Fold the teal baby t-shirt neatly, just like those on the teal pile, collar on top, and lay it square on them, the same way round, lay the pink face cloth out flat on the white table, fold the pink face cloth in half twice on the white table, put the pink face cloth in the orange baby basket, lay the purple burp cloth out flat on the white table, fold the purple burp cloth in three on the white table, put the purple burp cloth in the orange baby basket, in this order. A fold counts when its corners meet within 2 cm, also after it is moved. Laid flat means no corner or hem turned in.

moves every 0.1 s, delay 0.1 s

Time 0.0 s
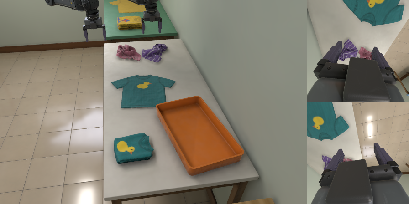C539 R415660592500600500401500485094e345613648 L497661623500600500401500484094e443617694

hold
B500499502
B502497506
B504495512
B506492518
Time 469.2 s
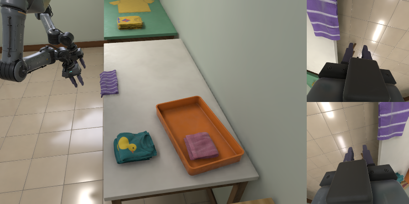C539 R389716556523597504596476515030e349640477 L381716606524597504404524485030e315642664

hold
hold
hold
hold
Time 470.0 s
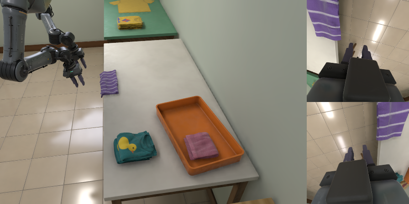C539 R390716556524597504596476515030e350640477 L382716606524597504404524485030e315642664

R502504502501500495500 L502504501501500495500
R502504501501500494500 L503504501501500494500
R504504502501500493500 L503504503501500494500
R504505502501500493500 L504505503501500493500
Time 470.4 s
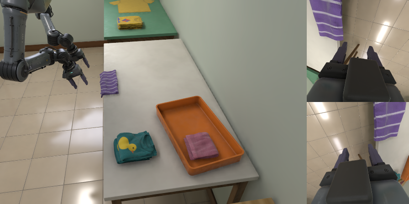C539 R391718556532595505593468515064e350641477 L383718607532595505407532485064e315642665

R505505503501500492500 L505506502501500491500
R505506502502500490500 L505506502501500490500
R506507503502500488500 L506506503502500489500
R507508502502500487500 L507507503502500487500
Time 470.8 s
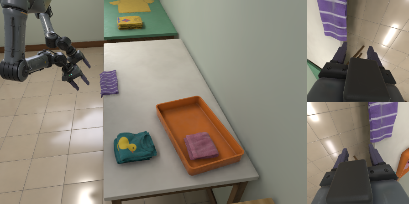C539 R394721557545589507588455514064e350641479 L386721608545589507412545486064e314641665

R508508503502500486500 L508508503502500486500
R508509502503500485500 L508509503503500485500
R508510502503500484500 L509510502503500484500
R509510501502500484500 L509510501502500483500
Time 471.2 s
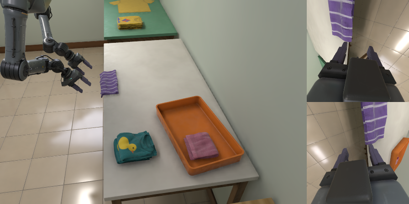C539 R397725558563577510576436512064e348643482 L389725609563577511424564488064e313642663

R509511502503500484500 L510511502503500483500
R509512502503500483500 L510512502503500483500
R510511501502500483500 L509511501502500483500
R510510502503500483500 L508510501503500484500
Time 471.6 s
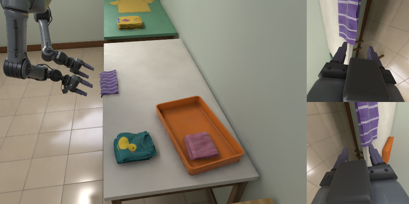C539 R401730559581557513557418509064e347645490 L394730610581557513444582491064e315645656

R510508502503501484500 L509508502503500484500
R509506501502501485500 L510506501502500485500
R509504501501500489500 L509504502502500489500
R508503501501500493500e497502522 L508503502502500493500
